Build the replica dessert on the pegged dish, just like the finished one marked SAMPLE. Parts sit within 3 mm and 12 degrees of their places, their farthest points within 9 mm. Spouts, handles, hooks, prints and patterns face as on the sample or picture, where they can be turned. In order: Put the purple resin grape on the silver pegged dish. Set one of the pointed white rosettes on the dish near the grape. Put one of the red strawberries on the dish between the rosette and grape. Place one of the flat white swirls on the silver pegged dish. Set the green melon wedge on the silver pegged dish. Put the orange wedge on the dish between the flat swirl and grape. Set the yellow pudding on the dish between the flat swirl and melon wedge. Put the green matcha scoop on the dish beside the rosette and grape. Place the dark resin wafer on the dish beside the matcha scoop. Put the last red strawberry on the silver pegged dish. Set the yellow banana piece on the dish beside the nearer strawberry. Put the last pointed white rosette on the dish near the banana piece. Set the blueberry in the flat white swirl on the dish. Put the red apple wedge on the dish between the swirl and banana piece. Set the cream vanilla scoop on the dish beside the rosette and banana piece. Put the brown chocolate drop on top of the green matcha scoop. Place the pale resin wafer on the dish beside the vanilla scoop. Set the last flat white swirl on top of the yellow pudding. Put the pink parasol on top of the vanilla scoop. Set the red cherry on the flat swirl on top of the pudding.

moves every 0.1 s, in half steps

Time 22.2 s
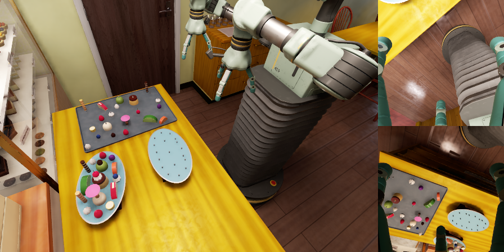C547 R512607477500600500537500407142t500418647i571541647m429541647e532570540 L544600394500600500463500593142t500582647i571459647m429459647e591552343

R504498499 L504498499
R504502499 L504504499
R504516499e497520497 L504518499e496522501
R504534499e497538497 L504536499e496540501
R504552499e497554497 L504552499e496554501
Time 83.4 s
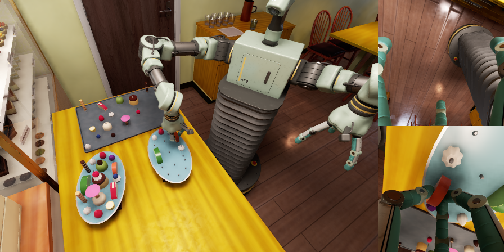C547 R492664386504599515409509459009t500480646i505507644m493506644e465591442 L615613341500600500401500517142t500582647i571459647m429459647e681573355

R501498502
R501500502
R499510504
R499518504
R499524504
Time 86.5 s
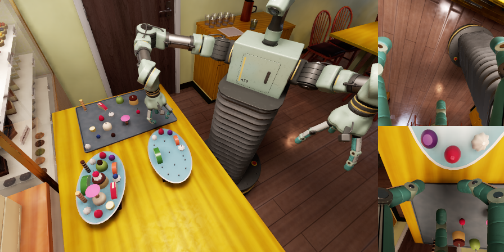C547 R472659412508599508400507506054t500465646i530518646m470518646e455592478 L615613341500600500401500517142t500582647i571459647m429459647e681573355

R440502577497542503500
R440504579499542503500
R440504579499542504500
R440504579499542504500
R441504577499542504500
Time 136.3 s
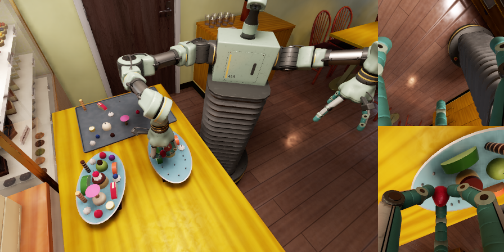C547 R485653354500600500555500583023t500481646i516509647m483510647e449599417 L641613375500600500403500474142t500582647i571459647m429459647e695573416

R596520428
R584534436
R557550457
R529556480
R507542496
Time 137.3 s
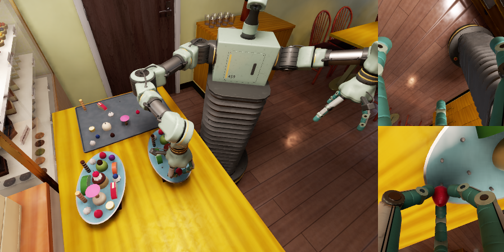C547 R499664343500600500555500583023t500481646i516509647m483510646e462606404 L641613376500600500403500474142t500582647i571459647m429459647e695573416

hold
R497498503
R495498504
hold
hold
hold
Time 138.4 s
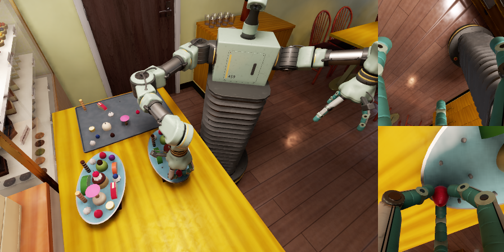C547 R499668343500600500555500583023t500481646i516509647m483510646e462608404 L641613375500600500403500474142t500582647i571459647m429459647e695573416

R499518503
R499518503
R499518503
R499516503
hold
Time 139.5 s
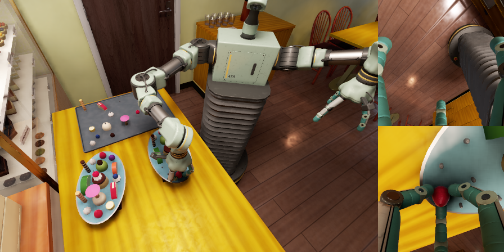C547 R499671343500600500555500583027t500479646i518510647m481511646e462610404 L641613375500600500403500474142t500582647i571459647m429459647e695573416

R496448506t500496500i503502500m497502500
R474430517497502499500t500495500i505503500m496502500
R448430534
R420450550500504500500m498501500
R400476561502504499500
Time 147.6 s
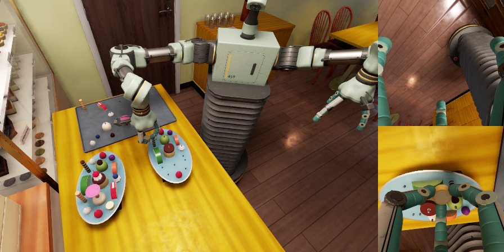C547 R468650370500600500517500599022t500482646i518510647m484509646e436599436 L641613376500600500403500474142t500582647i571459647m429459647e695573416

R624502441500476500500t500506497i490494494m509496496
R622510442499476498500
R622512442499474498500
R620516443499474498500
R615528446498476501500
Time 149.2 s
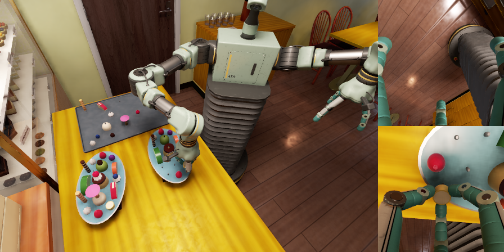C547 R506665351500600500489500599022t500482646i518510646m484509646e461606405 L641613375500600500403500474142t500582647i571459647m429459647e695573416

hold
R497498503
hold
hold
R499508503
R499516504
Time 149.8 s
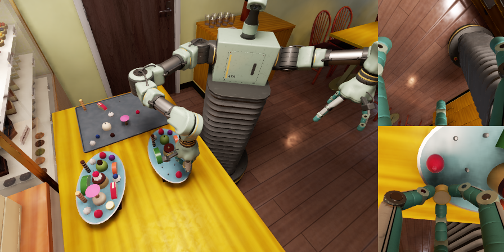C547 R506665351500600500489500599022t500482646i518510646m484509646e460606405 L641613376500600500403500474142t500582647i571459647m429459647e695573416

R499522504
R499520504
R499518503i491494496m509495496
R499518503
R499518503
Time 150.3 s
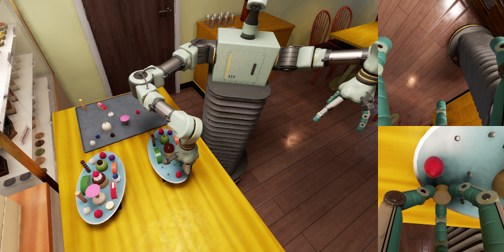C547 R506670351500600500489500599022t500482646i518510646m484509646e460609405 L641613376500600500403500474142t500582647i571459647m429459647e695573416

R499520503
R499518503
R499516503
hold
hold
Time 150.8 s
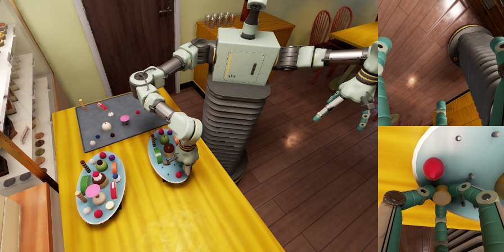C547 R506671351500600500489500599022t500482646i518510646m484509646e460610405 L641613376500600500403500474142t500582647i571459647m429459647e695573416

hold
R499502503t500505498i494496497m506496497
R499498503t500502499i498499499m502499499
R498496501t500499500i501500500m499500500
R499492503t500498500i502501500m498501500
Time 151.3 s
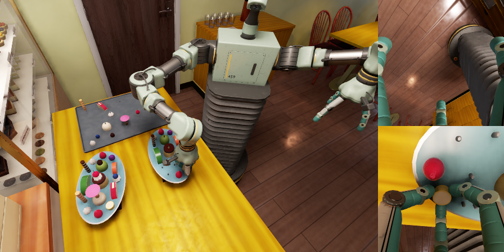C547 R506671351500600500489500599025t500481646i519511646m482510646e460610405 L641613375500600500403500474142t500582647i571459647m429459647e695573416

R499472503t500497500i503501500m498501500
R495450504t500496500i503502500m497502500
R472430511498502501500t500495500i503502500m496503500
R446430520498504501500t500495500
R412448532500508500500i501501501
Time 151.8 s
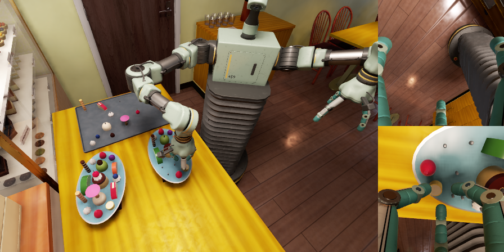C547 R500660353500600499491501600035t500475646i522513646m478513646e457603408 L641613375500600500403500474142t500582647i571459647m429459647e695573416

R393472540500510500500
R380488545502510499500
R377494543500510500500
R379498543500510500500
R379500543500510500500
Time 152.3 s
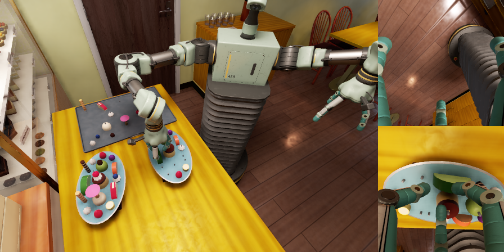C547 R474658362500600499499501600037t500474646i523513647m478513647e443601424 L641613376500600500403500474142t500582647i571459647m429459647e695573416

R380506545500510500500
R379508543501510502500
R381512542501510502500
R381512542501510502500
R381514542500512500500
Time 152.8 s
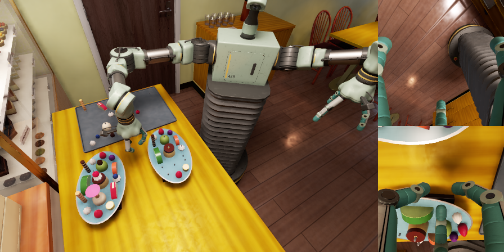C547 R447661371500600500506500600037t500474646i523513647m477513647e435602439 L640613376500600500403500474142t500582647i571459647m429459647e695573416

R379514543500512500500
R381514542500510500500
R382516544501510502500
R384520543501510502500
R384524543501510502500
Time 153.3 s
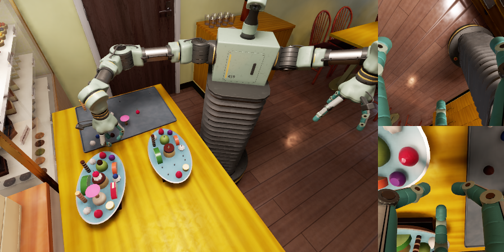C547 R421665380500600500515500599037t500474646i523513647m477513647e431604449 L640613376500600500403500474142t500582647i571459647m429459647e695573416

R383528542500510500500
R385530541500510500500
R387532540498510501500
R393534540499510503500
R416540533
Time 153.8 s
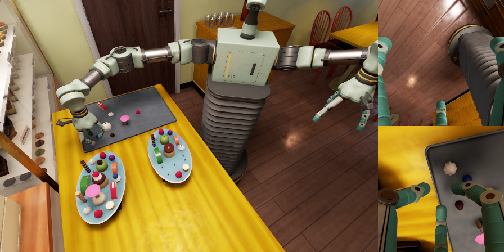C547 R395673388501600500522500597037t500474646i523513647m477513647e430607450 L640613376500600500403500474142t500582647i571459647m429459647e695573416

R446542520501504502500
R474530511
R491514505
hold
hold
hold
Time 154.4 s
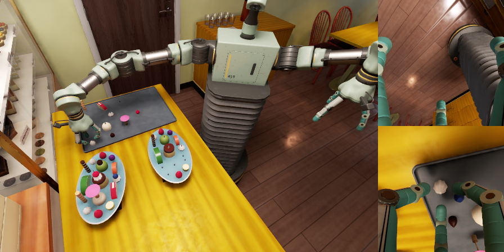C547 R390678390500600500523500597037t500474646i523513647m477513647e432610446 L640613376500600500403500474142t500582647i571459647m429459647e695573416

hold
hold
R504496501
R506494500
hold
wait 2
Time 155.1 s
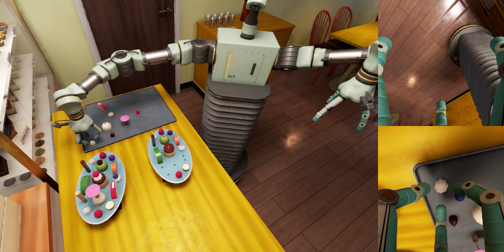C547 R390678390500600500523500597037t500474646i523513647m477513647e432610447 L640613376500600500403500474142t500582647i571459647m429459647e695573416

R505512503500504500500
R505526503498508501500
R505536503
R503534503
R503524503500502500500
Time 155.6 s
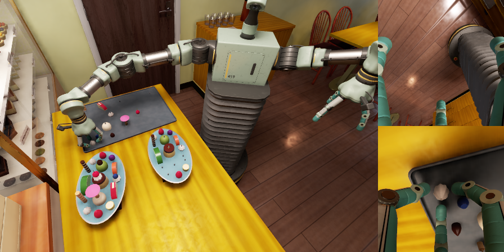C547 R391685390500600499527501596037t500474646i523513647m477513647e432613447 L640613376500600500403500474142t500582647i571459647m429459647e695573416

R503514501
hold
R503500501
hold
hold
Rt500504500i496497500m504497500
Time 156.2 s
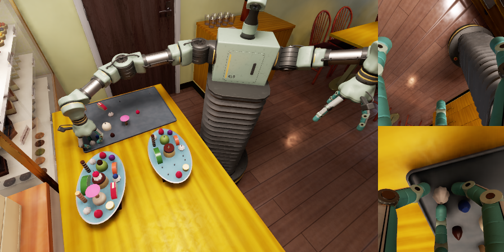C547 R391686390500600500527500596036t500474646i523513647m478513646e432614446 L640613376500600500403500474142t500582647i571459647m429459647e695573416

hold
Ri495497500
Rt500504501i495497500m504498500
Rt500504500i495497500m504498500
Rt500504500i495497500m504498500
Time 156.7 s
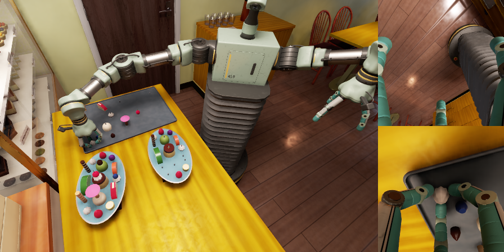C547 R391686390500600500527500596024t500480647i518510647m483510647e432614446 L640613376500600500403500474142t500582647i571459647m429459647e695573416

Rt500499500i495497500m499500500
Rt500502500i497498499m502499499
Rt500505498i493496497m507496497
Rt500509496i491495494m511494495
R504484501t500507497
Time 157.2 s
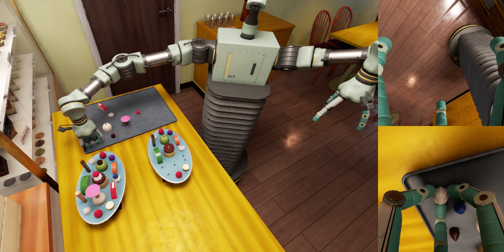C547 R391686390500600500527500596021t500481646i516509646m484509646e432614446 L640613376500600500403500474142t500582647i571459647m429459647e695573416

R504460501i491495495
R521434493500496500500m509495496
R551420481500488500500
R583422466500480500500i492495497
R605434454500476500500
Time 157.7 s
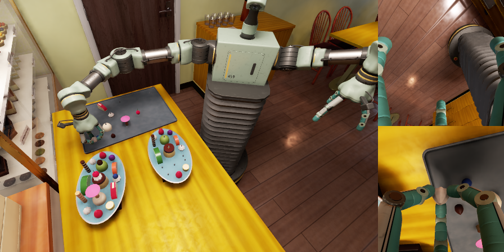C547 R400673386500600500520500598021t500481646i516509646m484509646e431608449 L640613376500600500403500474142t500582647i571459647m429459647e695573416

R614448449500474500500
R619456445500472500500
R619460447500472500500
R621466446500472500500
R623470446499472498500
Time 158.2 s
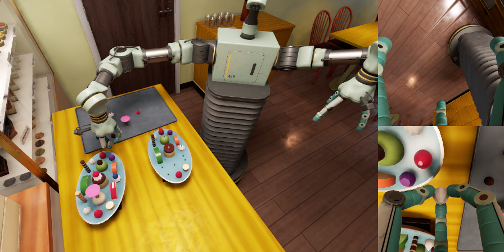C547 R426664373499600500499500600021t500481646i516509646m484509646e432604445 L640613376500600500403500474142t500582647i571459647m429459647e695573416

R623474446499470498500
R623476444499470498500
R623478444500470500500
R623480444500472500500
R623482446500472500500
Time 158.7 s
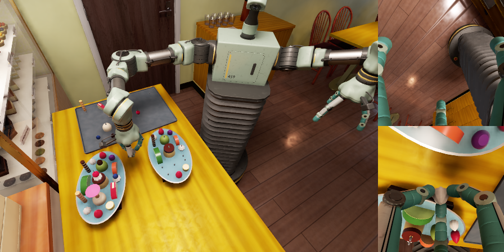C547 R453660361500600500476500597021t500481646i516509646m484509646e438602432 L640613375500600500403500474142t500582647i571459647m429459647e695573416

R623488446499472498500
R623494446499470498500
R623502444500470500500i491496496
R623506444500470500500
R608516451500474500500
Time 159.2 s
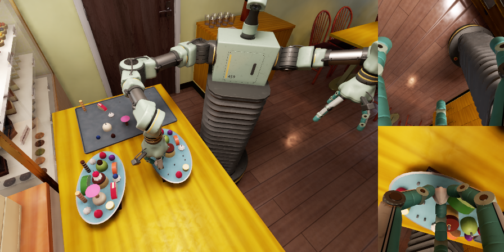C547 R480660348500600500455500589021t500481646i516509646m484509646e450601415 L641613376500600500403500474142t500582647i571459647m429459647e695573416

R580532467499482498500
R547534482499490498500
R519524494
hold
R499500503
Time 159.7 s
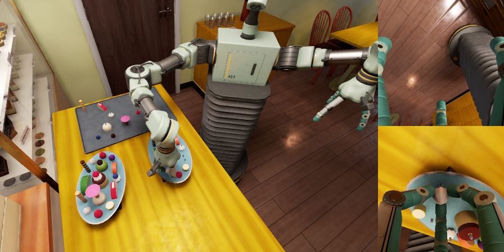C547 R488665344501600500449500586021t500481646i516509646m484509646e457604408 L641613376500600500403500474142t500582647i571459647m429459647e695573416

R499498504498500501500
hold
hold
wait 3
R497498503
hold
